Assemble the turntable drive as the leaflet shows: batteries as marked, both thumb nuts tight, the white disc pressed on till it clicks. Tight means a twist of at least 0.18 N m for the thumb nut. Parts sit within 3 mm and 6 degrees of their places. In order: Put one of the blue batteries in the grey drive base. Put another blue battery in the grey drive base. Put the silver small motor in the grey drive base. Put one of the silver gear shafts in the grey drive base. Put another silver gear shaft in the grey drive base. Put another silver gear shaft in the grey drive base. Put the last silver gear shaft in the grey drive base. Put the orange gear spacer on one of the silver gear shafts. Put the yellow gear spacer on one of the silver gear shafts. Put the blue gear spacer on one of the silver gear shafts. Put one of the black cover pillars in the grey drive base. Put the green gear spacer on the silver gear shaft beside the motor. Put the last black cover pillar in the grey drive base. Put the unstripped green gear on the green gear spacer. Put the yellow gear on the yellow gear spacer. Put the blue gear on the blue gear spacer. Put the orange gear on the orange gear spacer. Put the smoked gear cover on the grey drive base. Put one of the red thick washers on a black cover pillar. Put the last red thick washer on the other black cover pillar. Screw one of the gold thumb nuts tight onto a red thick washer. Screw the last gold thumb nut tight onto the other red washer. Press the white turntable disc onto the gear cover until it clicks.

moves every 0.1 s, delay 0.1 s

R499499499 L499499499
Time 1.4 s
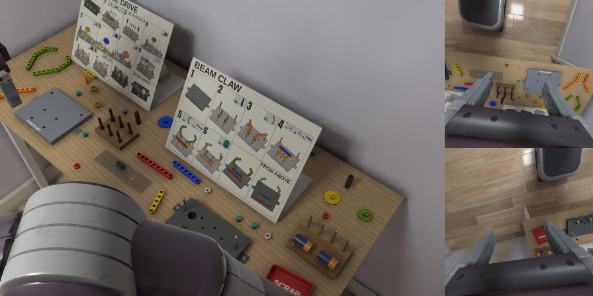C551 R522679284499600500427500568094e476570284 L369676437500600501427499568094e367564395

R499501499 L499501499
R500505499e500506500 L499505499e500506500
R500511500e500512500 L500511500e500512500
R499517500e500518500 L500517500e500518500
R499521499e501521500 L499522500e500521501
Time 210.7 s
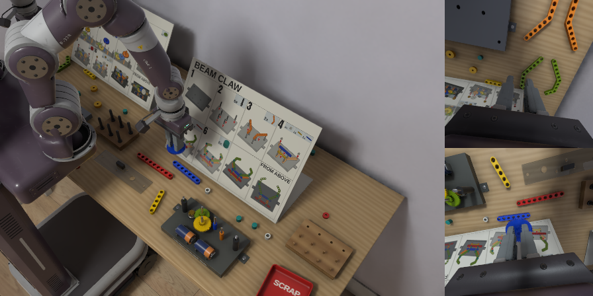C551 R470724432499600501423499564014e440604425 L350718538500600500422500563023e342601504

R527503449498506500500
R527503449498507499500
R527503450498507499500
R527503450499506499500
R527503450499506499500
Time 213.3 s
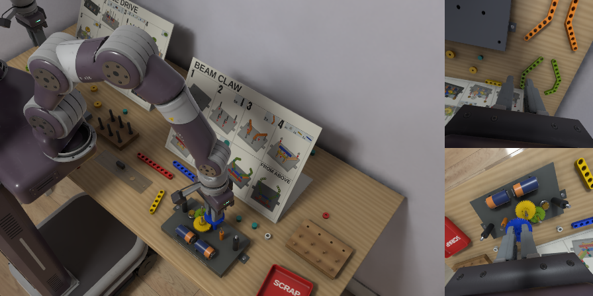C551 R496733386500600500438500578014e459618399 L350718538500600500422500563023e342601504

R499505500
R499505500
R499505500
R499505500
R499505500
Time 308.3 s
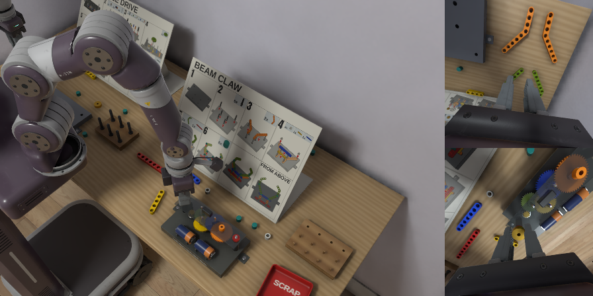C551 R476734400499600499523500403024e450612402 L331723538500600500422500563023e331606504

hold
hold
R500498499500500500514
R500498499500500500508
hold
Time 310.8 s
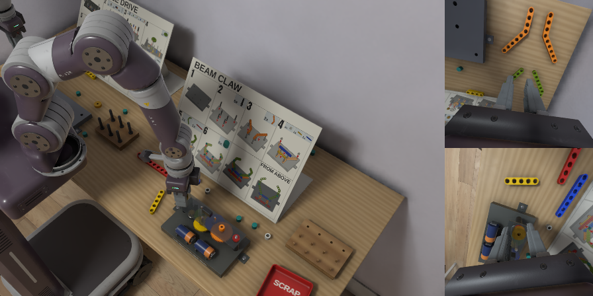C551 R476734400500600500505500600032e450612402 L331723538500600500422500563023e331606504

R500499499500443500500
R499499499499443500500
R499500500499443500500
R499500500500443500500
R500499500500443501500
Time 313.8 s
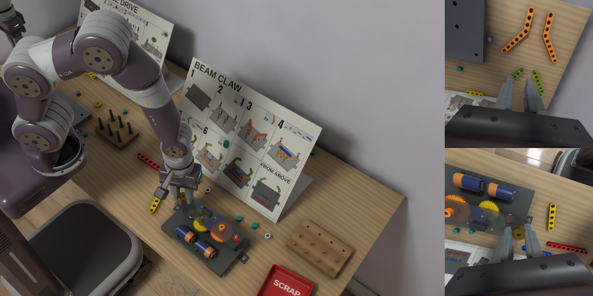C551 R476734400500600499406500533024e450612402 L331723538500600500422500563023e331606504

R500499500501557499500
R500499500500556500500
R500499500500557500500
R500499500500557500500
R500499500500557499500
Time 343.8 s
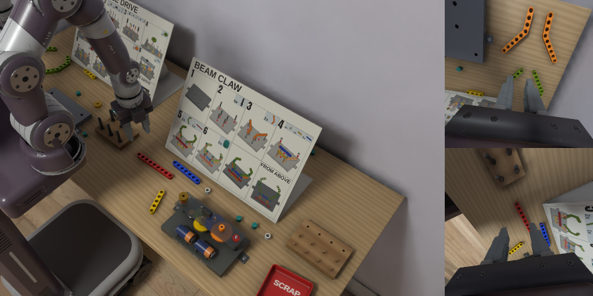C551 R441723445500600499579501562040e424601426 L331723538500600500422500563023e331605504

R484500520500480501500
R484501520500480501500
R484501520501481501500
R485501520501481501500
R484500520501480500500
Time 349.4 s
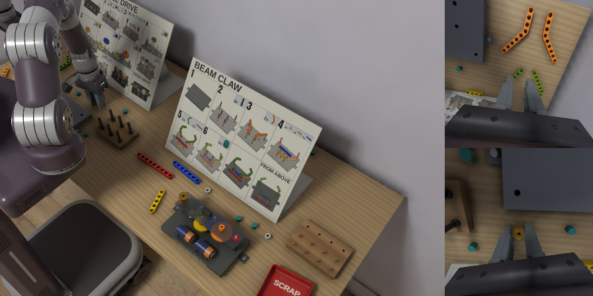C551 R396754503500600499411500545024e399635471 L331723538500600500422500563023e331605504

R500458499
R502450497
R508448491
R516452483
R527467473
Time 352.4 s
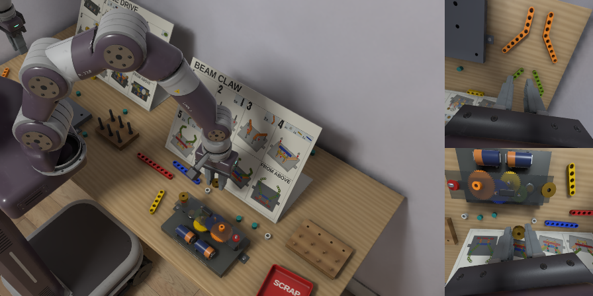C551 R498727405499600500410499544024e457614405 L331723538500600500422500563023e331605504

hold
hold
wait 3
R499500500
hold
R499499500
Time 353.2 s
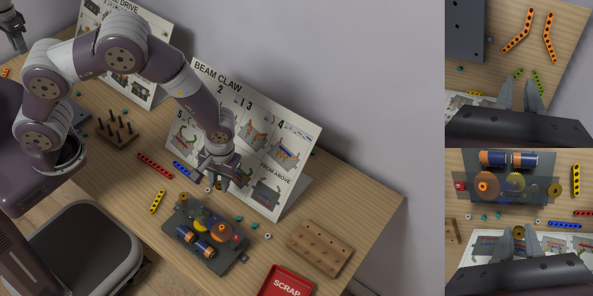C551 R499727404499600500410499544024e457614405 L331723538500600500422500563023e331605504

hold
B500499500
B504492500
B511479499
R502501499500500500500 B519466499
B523456498
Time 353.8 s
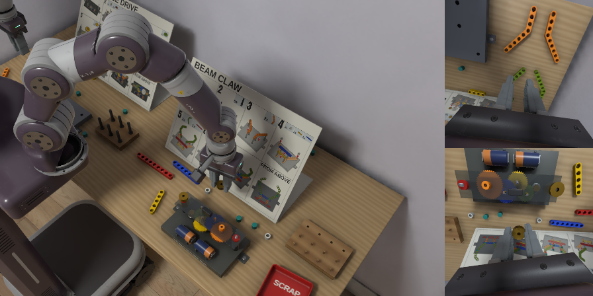C551 R502726404500600500410500544024e461614404 L334723537501600500422501563023e335605503

B525453498
B524455499
B519464499
B512476499
hold
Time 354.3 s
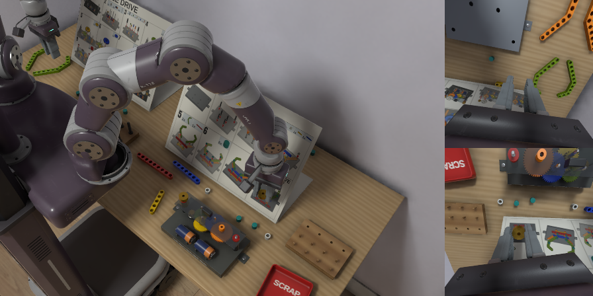C551 R529728398499600500410499544024e486614398 L362723532500600500423499563023e360605498

hold
hold
hold
hold
hold
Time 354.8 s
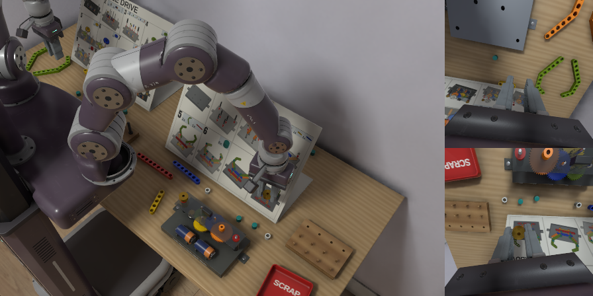C551 R530727397500600500410500544024e489614398 L363723532500600500423500563023e363605498

hold
hold
R493498493
R487498484
R479498475
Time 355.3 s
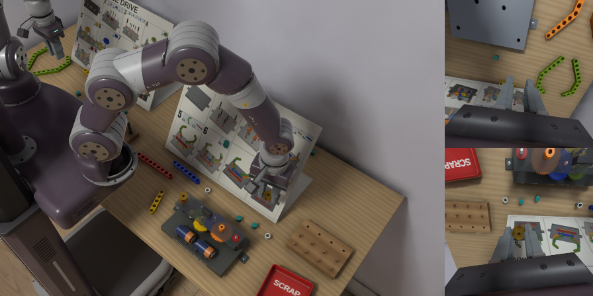C551 R530727396500600500410500544024e488614397 L363723532500600500423500563023e363605498

R474497469
R471496465
R470497464
R470498465
R473500469
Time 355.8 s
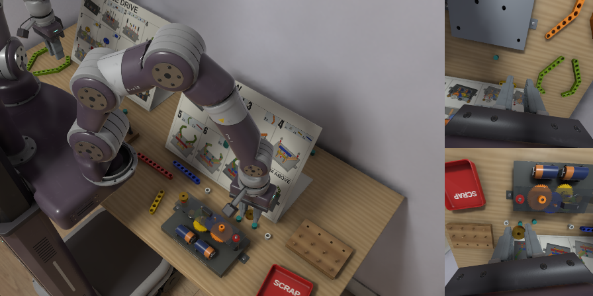C551 R517726380500600501410500544024e481610388 L363723532500600500423500563023e363605498

R483507480
R493513492
R498510498499500500500
hold
hold
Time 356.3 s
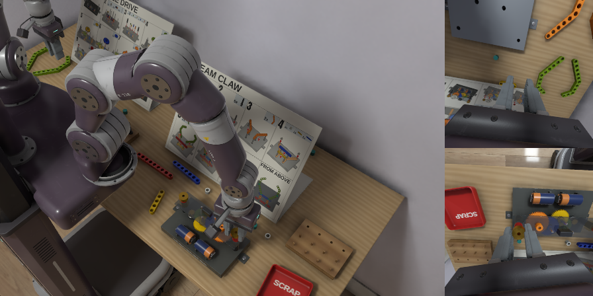C551 R509730372500600500410500544024e479611383 L363723532500600500423500563023e363605498

hold
R500500500
R501502501
R501503501
R500504501
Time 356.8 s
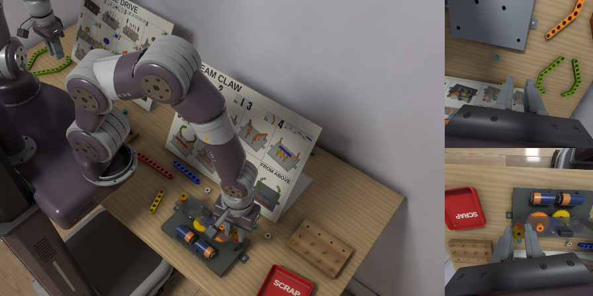C551 R509730372500600500411500545024e480611383 L363723532500600500423500563023e363605498

R500504500
R500505500
R499504500
R499502500
R499499500
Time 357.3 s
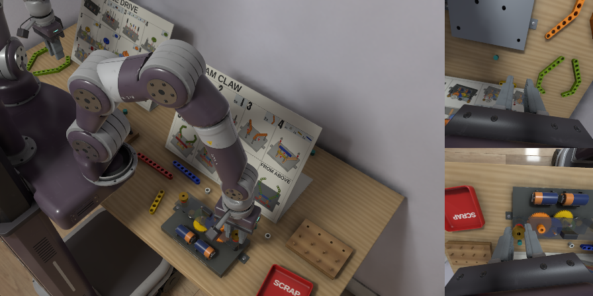C551 R510733372500600500411500545024e481613382 L363723532500600500423500563023e363605498

hold
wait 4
R499499500500502500500
R499500500500515500500
R499500500500530500500
R499501500500544500500
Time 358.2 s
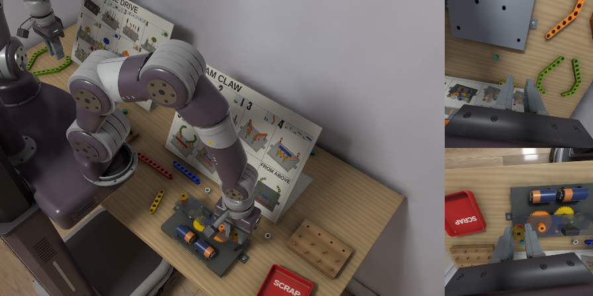C551 R510733372500600500418500557024e481613382 L363723532500600500423500563023e363605498

R499501500500552500500
R499500500500556500500
R499500500500558500500
R499500500500558499500
R499500500500557499500
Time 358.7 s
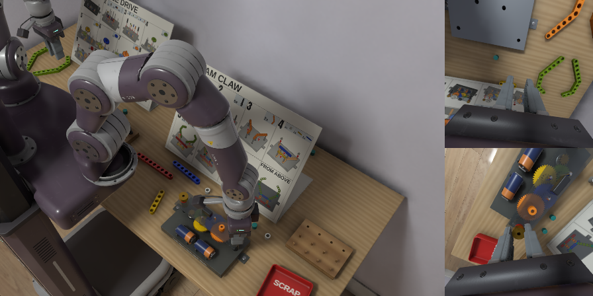C551 R510733372499600499501501600024e481613382 L363723532500600500423500563023e363605498

R499501500500557500500
R499500500501557500500
R499500500501558500500
R499500500500557500500
R499500500500557500500
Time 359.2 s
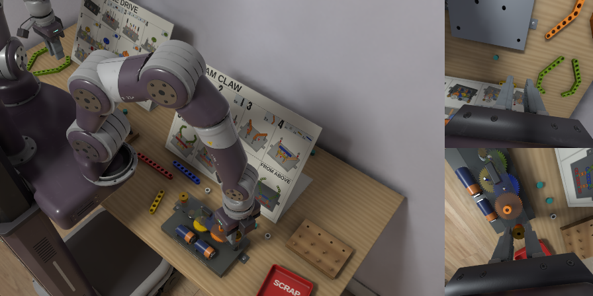C551 R510733372499600500587501549024e481613382 L363723532500600500423500563023e363605498

R499500500500557499500
R499500500500557499500
R499501500500554500500
R499500500501542500500
R499500500500528500500
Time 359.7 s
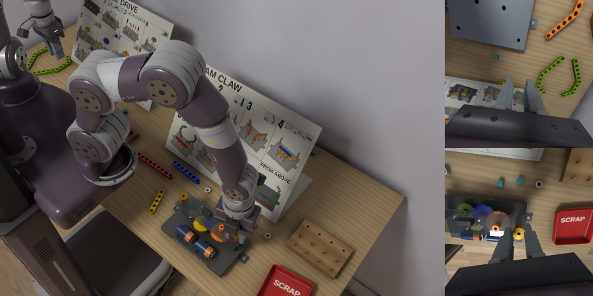C551 R510733372499600500588500453024e481613382 L363723532500600500423500563023e363605498

R499500500500520500500
R499500500500519500500
R499501500500519500500
R499500500500521500500
R499500500500534500500
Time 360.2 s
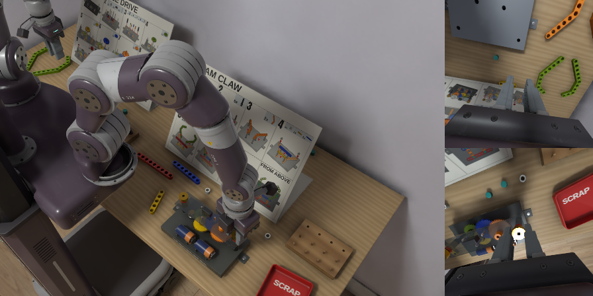C551 R510733372500600500564500424024e481613382 L363723532500600500423500563023e363605498

R499500500500547499500
R500501500500547499500
R500500500500539500500
R500500500500523500500
hold
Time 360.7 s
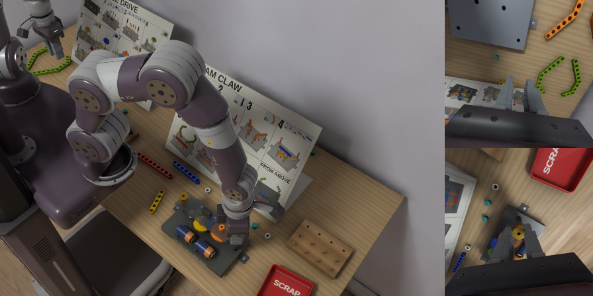C551 R510733372500600500498500400024e481613382 L363723532500600500423500563023e363605498

hold
hold
R499500500500500500515
R499500500500500500508
hold
R500500500
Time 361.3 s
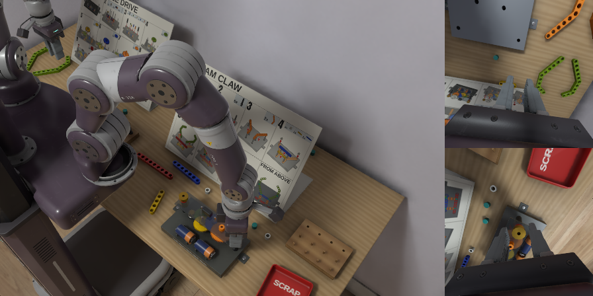C551 R510733372500600500495500400038e481613382 L363723532500600500423500563023e363605498

R500500500500496500500
R500500500500488500500
R500500500500478500500
R500500500500470500500
R500499500500460500500
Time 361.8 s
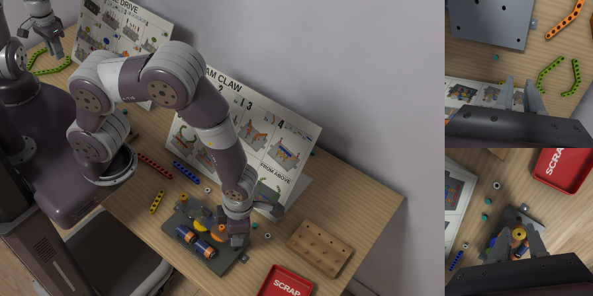C551 R510733372500600500512500401032e481613382 L363723532500600500423500563023e363605498

R500499500500451500500
R499499500500445500500
R499499499500443500500
R499499499500443500500
R500500500500443500500
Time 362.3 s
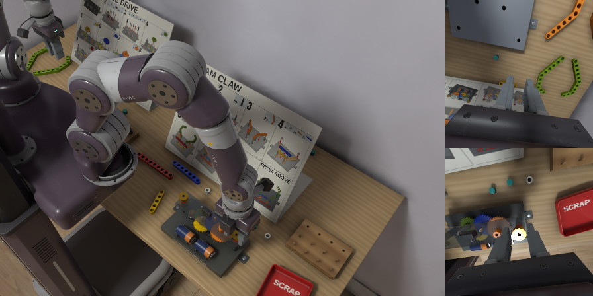C551 R510733372500600500584500446032e481613382 L363723532500600500423500563023e363605498

R500500500500443500500
R500499500500443501500
R499499500500443501500
R499500500500442500500
R499500500500443500500
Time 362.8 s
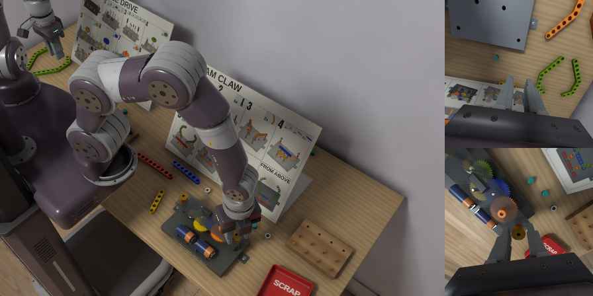C551 R510733372499600500589501546032e482613382 L363723532500600500423500563023e363605498

R500499500499443500500
R500499500499444500500
R499499500500443500500
R499499499500442501500
R499500499500443501500
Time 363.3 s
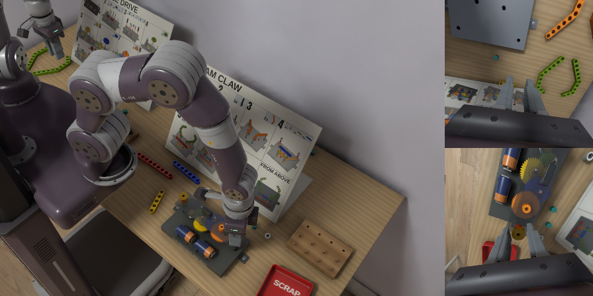C551 R510733372500600499505501600032e481613382 L363723532500600500423500563023e363605498

R500500500500444500500
R500499500500444500500
R500499500500444500500
R499499500500443500500
R499500500499442500500
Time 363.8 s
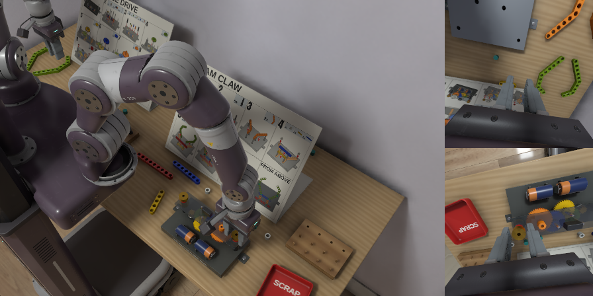C551 R510733372500600500417500555032e482613382 L363723532500600500423500563023e363605498

R499500500499442500500
R500499500500444500500
R500499500500444500500
R500499500500447500500
R499499500500454500500
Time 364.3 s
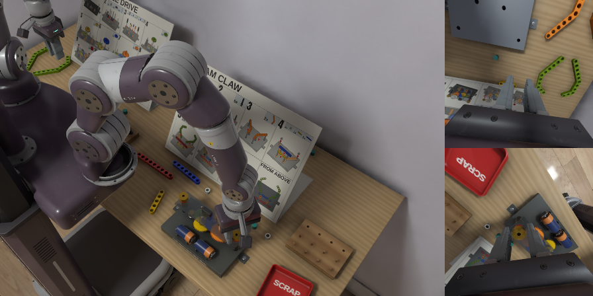C551 R510733372500600500410500456032e482613382 L363723532500600500423500563023e363605498

R499499500500468500500
R500500500500485500500
R500500500500496500500
hold
R499499499500500500468
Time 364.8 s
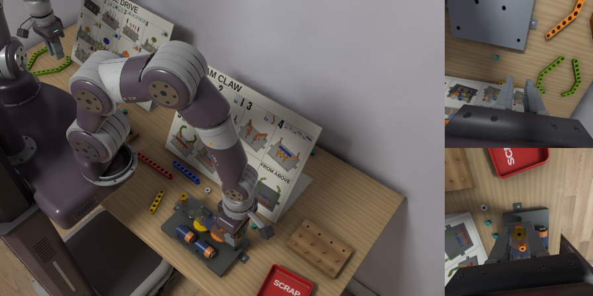C551 R510734372500600500441500419032e482613382 L363723532500600500423500563023e363605498

hold
R500499500
hold
R500499500500511499500
R500499500500529499500
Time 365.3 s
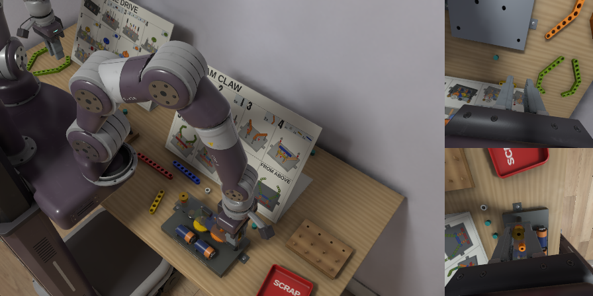C551 R510734372500600500440500420025e482613382 L363723532500600500423500563023e363605498

R500499500500545500500
R500499500501552500500
R500499500501556499500
R500499500500557499500
R499499500500556500500
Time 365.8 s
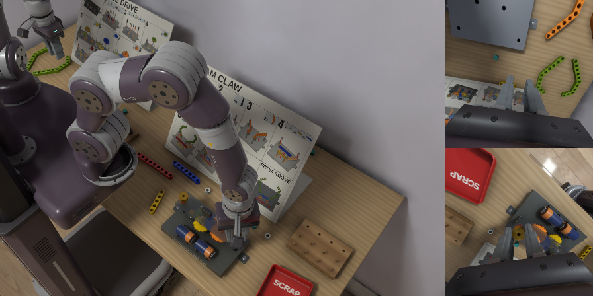C551 R510734372500600500400500494025e482613382 L363723532500600500423500563023e363605498

R499499500500557500500
R499499500500557500500
R499499500500558500500
R499499500500557499500
R499499500500557499500
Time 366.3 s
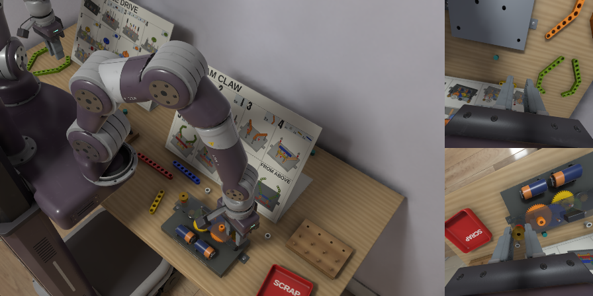C551 R510734372500600499445501583025e482613382 L363723532500600500423500563023e363605498

R499499500501557499500
R499499500501558500500
R499499500500558500500
R499499500500556500500
R499499500500557499500
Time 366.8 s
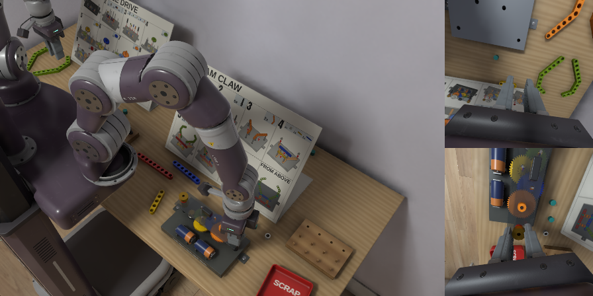C551 R510734372500600499544501590025e482613382 L363723532500600500423500563023e363605498

R499499500500557499500
R499499500501558500500
R499499501501557500500
R499499501500557499500
R499499501500556499500
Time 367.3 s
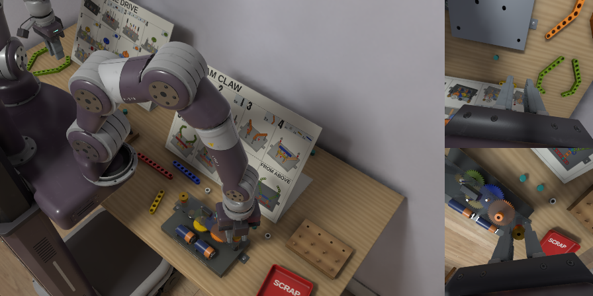C551 R510734372499600500600501507025e482613382 L363723532500600500423500563023e363605498

R499499501500557499500
R499499500500558499500
R500498500500557499500
R500498500500556499500
R500498500500554499500
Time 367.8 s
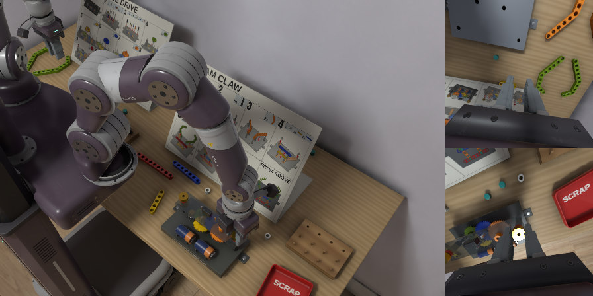C551 R510734372500600500556500417025e482613382 L363723532500600500423500563023e363605498

R500498500500551499500
R500498500500539500500
R500498500500518500500
hold
hold
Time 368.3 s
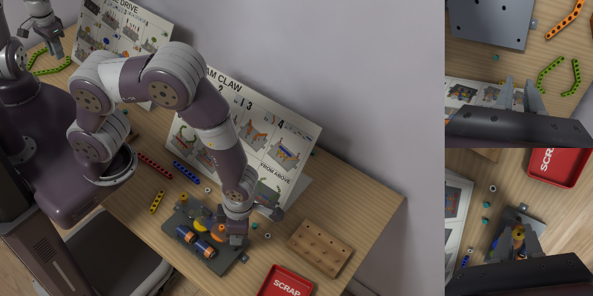C551 R510734372499600500495500400025e482613382 L363723532500600500423500563023e363605498

R500498500500500499500
hold
R500498500500500500515
R500498500500500500508
hold
hold
